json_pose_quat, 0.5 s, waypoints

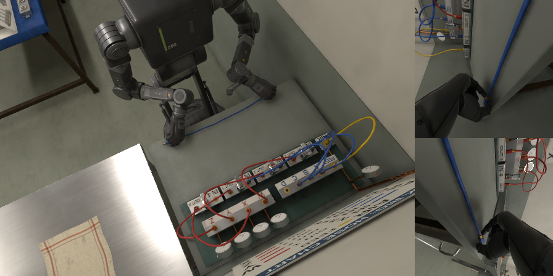R 257 -221 12, -10 -72 -69, 99 -13 0, 11, tips 14 28 124, 15 65 125, 6 43 74, -10 40 66, -21 39 60. L 284 316 12, -5 71 -70, -100 -7 0, 10, tips 15 -29 124, 15 -64 125, 6 -44 74, -10 -40 66, -22 -40 59. Base. Camera 738 -214 1076, -35 13 -93, 49 87 -7
{"right": {"position": [0.257, -0.221, 0.012], "rotation": [0.259, 0.693, 0.605, -0.295], "gripper": 0.011, "thumb": [0.014, 0.028, 0.124], "index": [0.015, 0.065, 0.125], "middle": [0.006, 0.043, 0.074], "ring": [-0.010, 0.040, 0.066], "little": [-0.021, 0.039, 0.060]}, "left": {"position": [0.284, 0.316, 0.012], "rotation": [0.266, -0.674, 0.628, 0.284], "gripper": 0.010, "thumb": [0.015, -0.029, 0.124], "index": [0.015, -0.064, 0.125], "middle": [0.006, -0.044, 0.074], "ring": [-0.010, -0.040, 0.066], "little": [-0.022, -0.040, 0.059]}, "base": [0.000, 0.000, 0.000]}

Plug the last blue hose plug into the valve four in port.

{"right": {"gripper": 0.001, "thumb": [0.015, 0.035, 0.124], "index": [0.015, 0.058, 0.126], "middle": [0.006, 0.043, 0.075], "ring": [-0.010, 0.040, 0.067], "little": [-0.020, 0.039, 0.060]}, "left": {"rotation": [0.265, -0.674, 0.628, 0.285], "gripper": 0.007, "thumb": [0.015, -0.030, 0.124], "index": [0.016, -0.057, 0.126], "little": [-0.021, -0.040, 0.059]}}
